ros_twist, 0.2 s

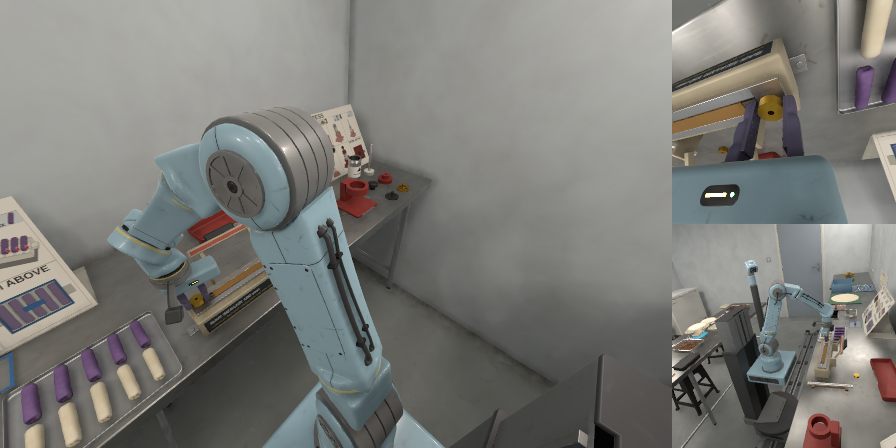R 446 109 83, 0 0 -100, 12 99 0, 27. Base. Camera -2 121 551, 53 -58 -62, -74 -68 0

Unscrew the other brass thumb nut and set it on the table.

twist: {linear: {x: -0.023, y: -0.003, z: 0.000}, angular: {x: 0.00, y: -0.01, z: 1.93}}
gripper: {position: 0.000}
cmd_vel: {linear: {x: 0.000, y: 0.000}, angular: {z: 0.00}}
